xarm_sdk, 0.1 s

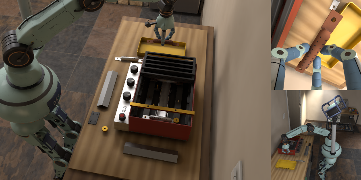R 557 332 1018, 0 -4 -100, -4 100 -4, 21, tips 0 -22 147, 13 10 145, -14 11 145. Base. Camera 634 -758 1954, -12 62 -77, 98 20 0
arm.set_servo_cartesian([557.0, 331.8, 1018.4, -177.6, -0.2, -177.5])
arm.set_gripper_position(128)
arm.move_thumb(0.0, -22.3, 147.0)
arm.move_index(12.9, 10.4, 145.2)
arm.move_middle(-13.6, 10.5, 144.6)
base.move(0.0, 0.0, 0.0)

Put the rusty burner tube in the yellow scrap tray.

arm.set_servo_cartesian([547.5, 387.5, 980.4, -177.4, 0.3, -177.0])
arm.set_gripper_position(40)
arm.move_thumb(0.0, -14.1, 144.3)
arm.move_index(9.7, 5.7, 143.0)
arm.move_middle(-11.0, 6.7, 142.8)
